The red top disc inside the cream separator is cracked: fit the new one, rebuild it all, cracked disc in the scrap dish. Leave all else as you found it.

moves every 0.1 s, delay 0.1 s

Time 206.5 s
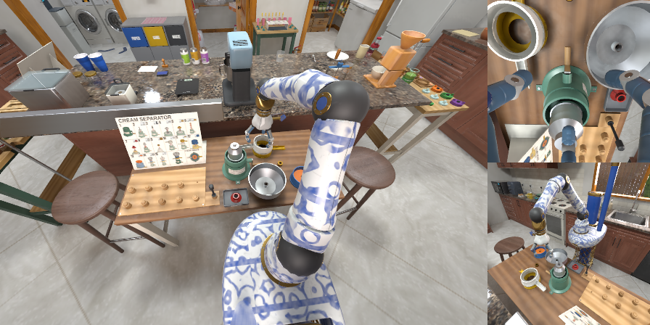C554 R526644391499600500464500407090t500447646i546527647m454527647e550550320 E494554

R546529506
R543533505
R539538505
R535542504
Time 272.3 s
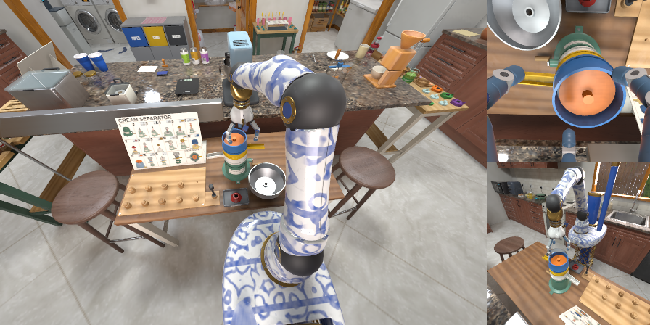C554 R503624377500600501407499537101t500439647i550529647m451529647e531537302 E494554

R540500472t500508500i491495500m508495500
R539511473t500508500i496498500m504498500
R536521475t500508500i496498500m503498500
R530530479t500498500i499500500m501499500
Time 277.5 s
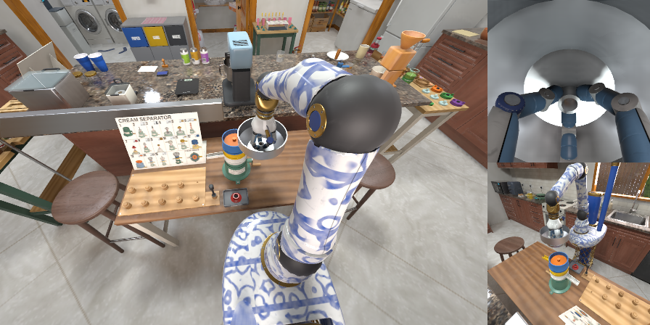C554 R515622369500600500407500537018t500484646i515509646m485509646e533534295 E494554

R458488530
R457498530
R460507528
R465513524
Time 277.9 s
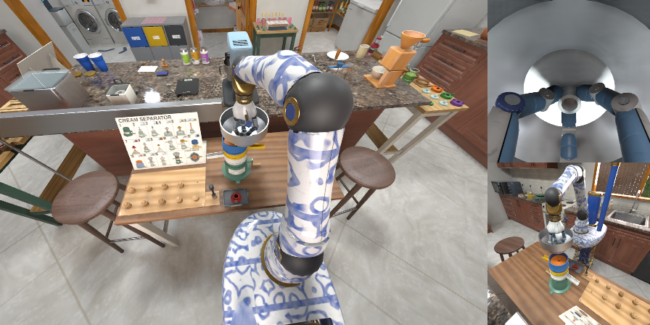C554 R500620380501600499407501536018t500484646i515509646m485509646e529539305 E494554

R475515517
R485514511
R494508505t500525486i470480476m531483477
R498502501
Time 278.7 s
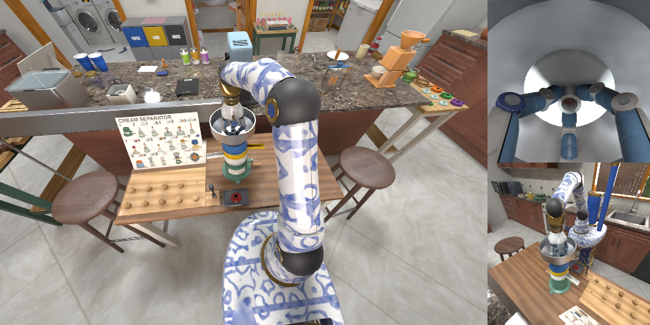C554 R490626387500600500407500536018t500484646i515509646m485509646e523546315 E494554

R501509499
R501507499
R501505500
R500504500
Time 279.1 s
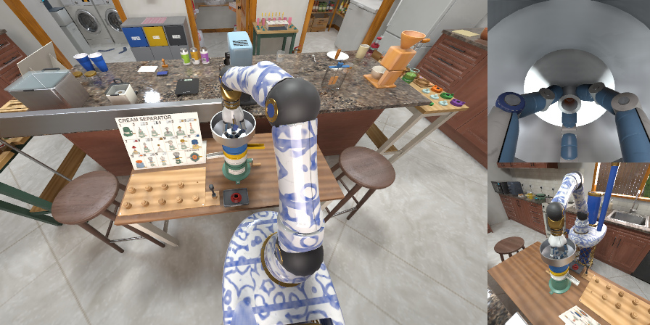C554 R490631387500600500407500536018t500484646i515509646m485509646e523546316 E494554

hold
R500500499
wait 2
Rt500513493i483489490m517490490
Rt500499500i499500500m501500500
R500499500i501500500m499500500
R500497500t500499500i501501500m499501500
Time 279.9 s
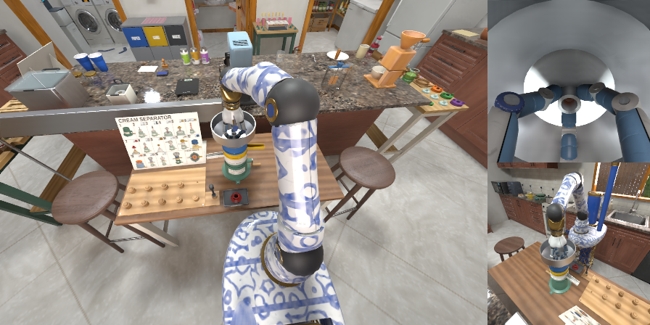C554 R490631387500600500407500536022t500482647i517510647m483510647e523546316 E494554

R500491500t500499500i501500500m499501500
R500482500t500498499i502501499m499501499
R500470500t500491499i507504499m493504499
R500462499t500486500i512507500m488507500
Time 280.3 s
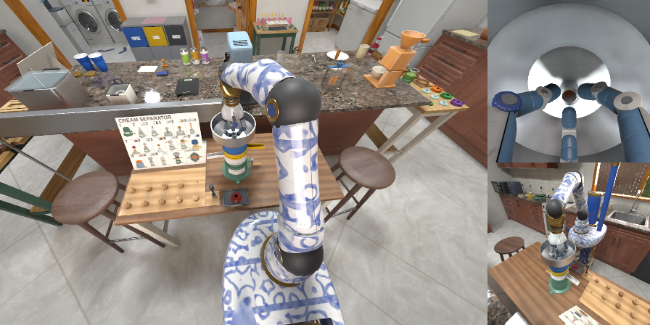C554 R490623387500600500407500536027t500479646i519511646m481512646e523545315 E494554

R495459492t500484500i514508500m486508500
R489459484m490505501
R483464473t500494500
R479471465i502501500
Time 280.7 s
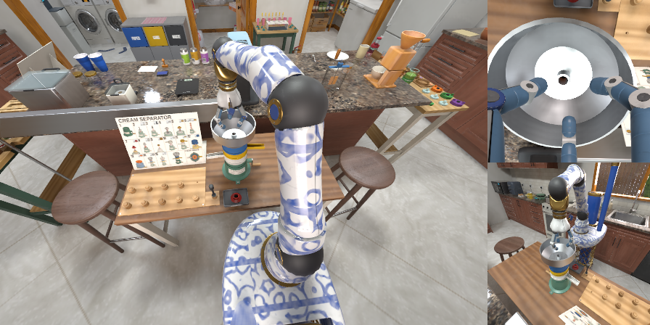C554 R486607380500600501407500536058t500463646i532519646m468519647e523541308 E494554

R475481459
R473491456
R473503456
R474514457
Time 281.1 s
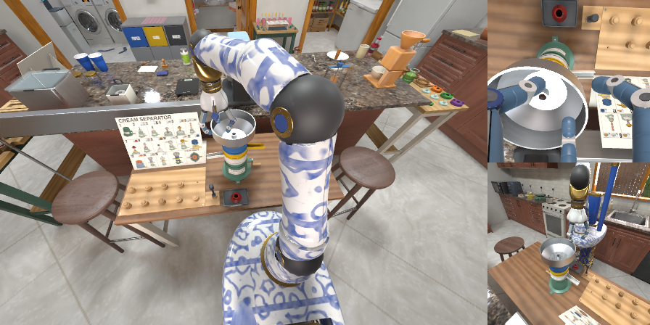C554 R476602364500600501407500536059t500462646i532519646m468519647e522537299 E494554

R478526462
R481535467
R484542474
R488546479
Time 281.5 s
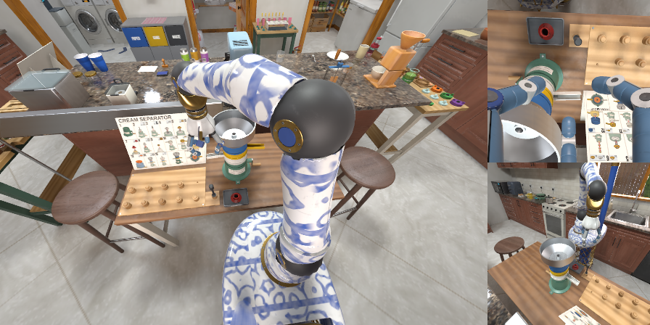C554 R466617347500600500407500536059t500462646i533519646m468519647e521534292 E494554

R491549484
R493550487500500500500
R496551491
R498551494
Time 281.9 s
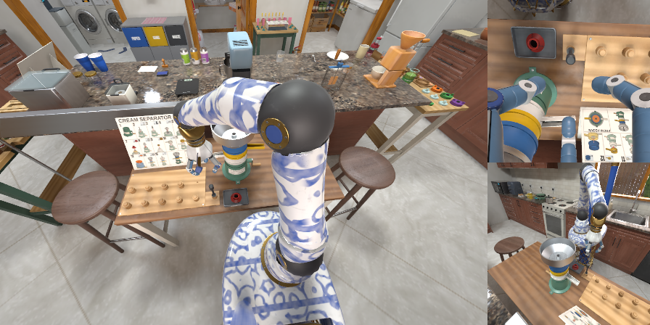C554 R463639342501600500407501536059t500462646i533519646m468519647e516537297 E494554

R499549497
R500545498
R500536499
R500525500
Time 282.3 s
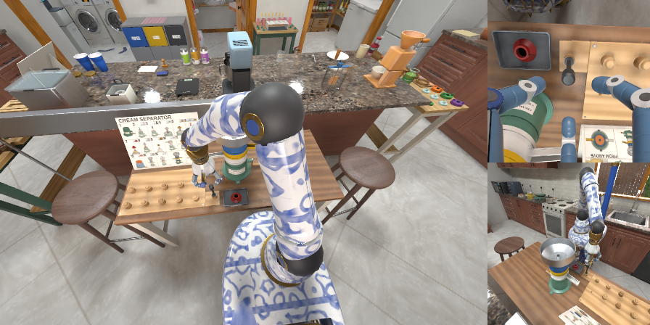C554 R462658341501600500407501536059t500462646i533519646m468519647e511542305 E494554

R501512500
R501503500
hold
hold
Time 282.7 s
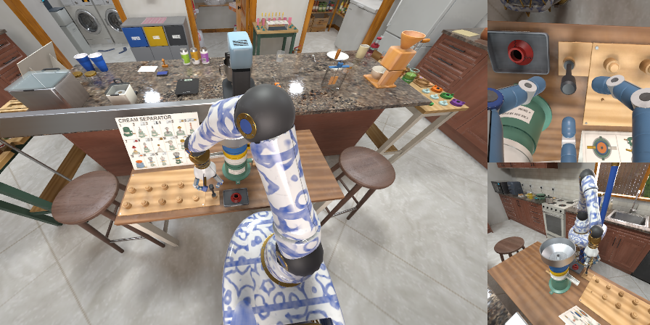C554 R462661341500600500407500536059t500462646i533519646m468519647e509543306 E494554

R500509500t500502500i498499500m503498499
R500519500t500508500i493496500m508496499
R499521501t500511500i490494500m511494500
R500517501t500511500i490494500m510494500
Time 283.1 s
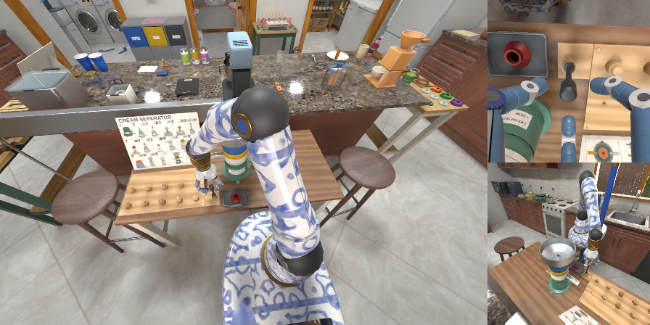C554 R462668341500600500407500536046t500469646i527516646m474515646e507546309 E494554

R500511500t500511500i490494500m510494500
R500506499t500511500i490494500m510494500
Rt500506500i495497500m504498500
Rt500504498i494496497m506496497
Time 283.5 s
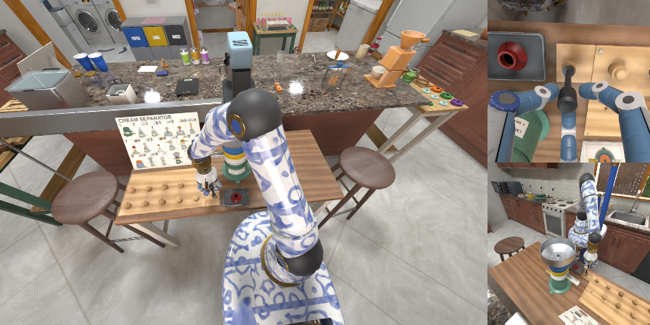C554 R462671341500600500407500536021t500481646i517510647m484509647e506548310 E494554

Rt500501500i498499500m502499500
Rt500501500i498499500m502499500
Rt500507497i492495496m509495496
Rt500513494i484491491m516491491
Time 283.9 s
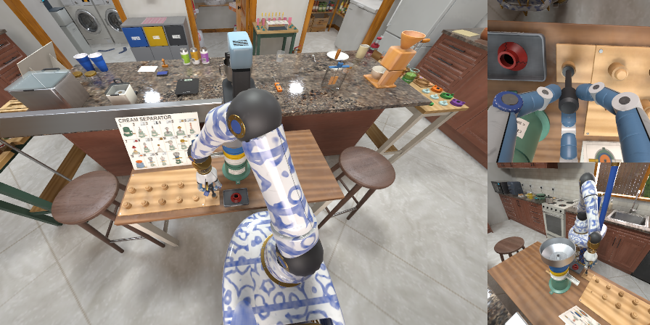C554 R462671341500600500407500536019t500482646i515509646m485508646e506548310 E494554

Rt500515492i481489488m519489488
Ri482490489
R500499500t500514493
R500495500
R500490500
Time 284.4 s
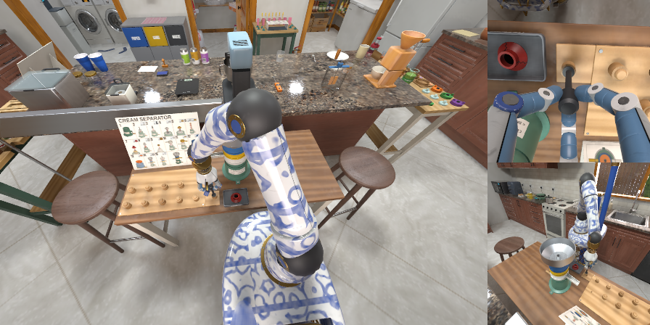C554 R462671341500600500407500536016t500484645i514508645m487508645e506547310 E494554

R500484500
R500477500
R500467501
R500458501
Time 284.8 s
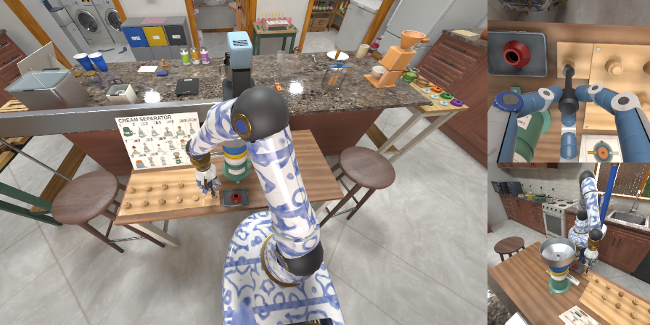C554 R462662341500600500407500536016t500484645i514508645m487508645e510543305 E494554

R500451501
R501447502
R502446503
R502446504
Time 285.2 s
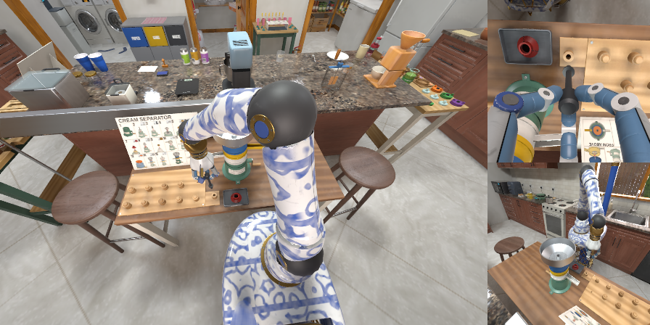C554 R462644342500600501407500536016t500484645i514508645m487508645e515538298 E494554

R502446505
R503446507
R504447509
R505447510
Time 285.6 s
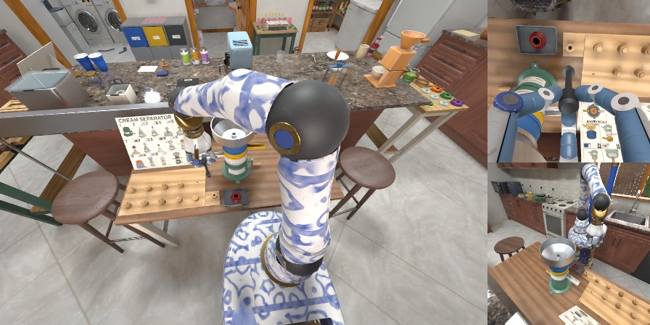C554 R463620343500600501407500536016t500484645i514508645m487508645e520534291 E494554

R507448513
R509449516
R511451520
R514455525
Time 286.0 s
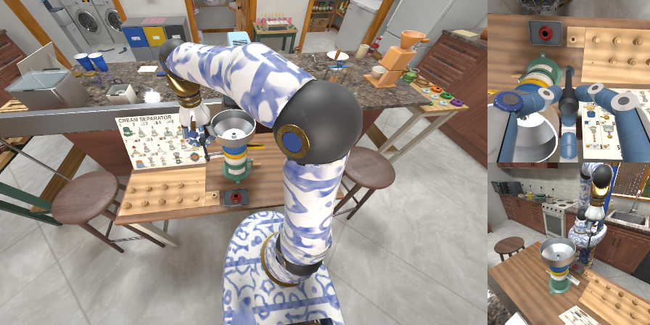C554 R467595349500600500407500536016t500484645i514508645m487508645e522534290 E494554

R518462531
R522471537
R525485543
R526500545
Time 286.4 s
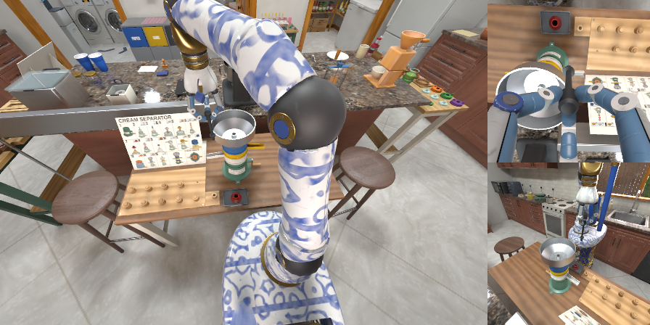C554 R475580363500600500407500536016t500484645i514508645m487508645e521538301 E494554

R526515544
R525525541
R521531534
R516533526
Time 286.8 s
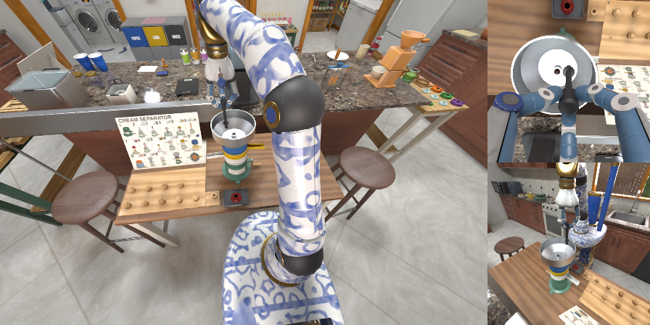C554 R486587380500600500407500536016t500484645i514508645m487508645e522543312 E494554

R510529516
R505522509
R502512504
Ri483489490
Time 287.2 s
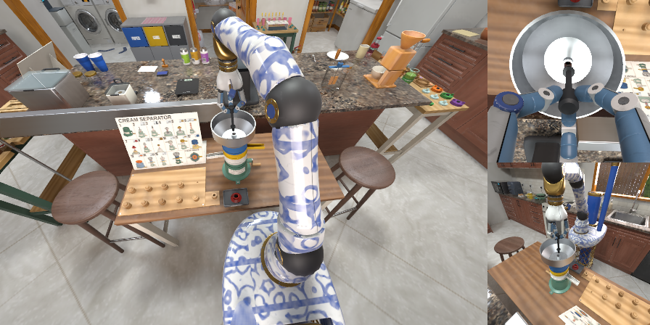C554 R489598387501600500407501536016t500484645i514508645m487508645e523545314 E494554

hold
R500499499
hold
R500502500
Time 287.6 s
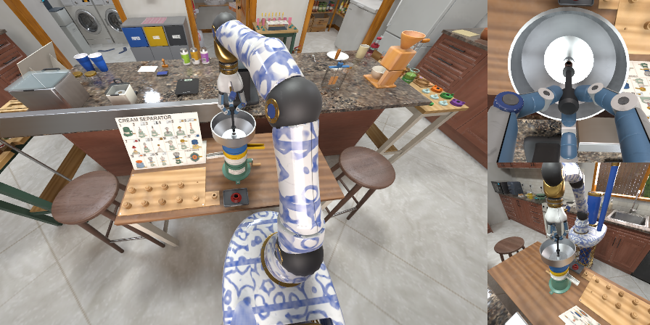C554 R489598387500600500407500536016t500484645i514508645m487508645e523545314 E494554

R500504501
R500505501
R500506501
R500506500
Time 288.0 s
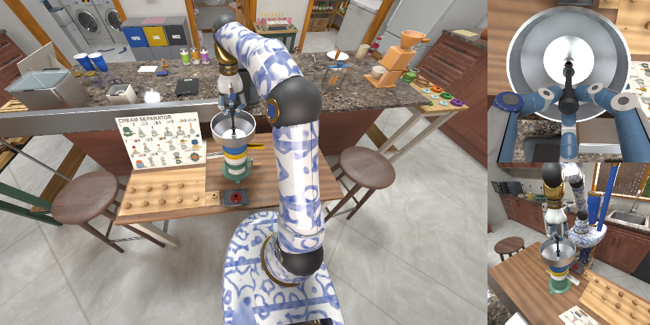C554 R489600387501600500407500536016t500484645i514508645m487508645e523545314 E494554

R500505500
R500505499
R500505500
R500505500
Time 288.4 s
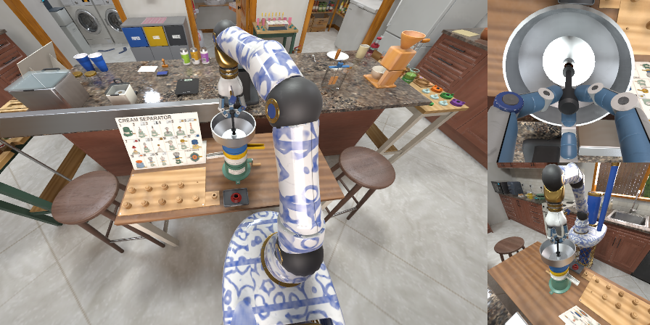C554 R489603387501600500407500536016t500484645i514508645m487508645e523545314 E494554

R500506500
R500506500
R500505500
R500505500
